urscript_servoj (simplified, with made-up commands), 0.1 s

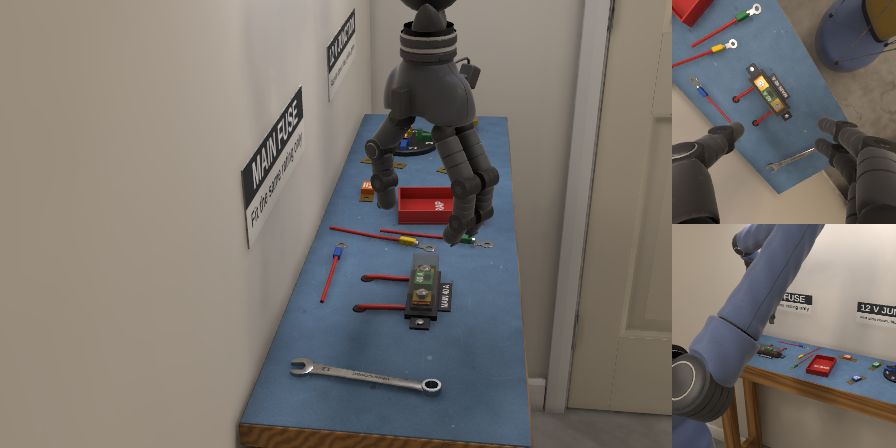R joints 134 12 -120 105 -60 37 38, 694 49 148, 0 1 -100, -80 60 1, 95, tips 0 -64 177, 15 53 178, -15 53 178. Torso joints 516. Camera 617 902 550, 19 -88 -44, -98 -19 -3
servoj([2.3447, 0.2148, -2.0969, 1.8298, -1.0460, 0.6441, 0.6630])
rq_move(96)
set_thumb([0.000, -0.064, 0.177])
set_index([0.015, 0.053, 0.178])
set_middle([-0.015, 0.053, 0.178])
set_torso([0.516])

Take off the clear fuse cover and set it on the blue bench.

servoj([2.3503, 0.2332, -2.1494, 1.8644, -0.9954, 0.6134, 0.3970])
rq_move(128)
set_thumb([0.000, -0.055, 0.177])
set_index([0.015, 0.041, 0.178])
set_middle([-0.015, 0.041, 0.178])
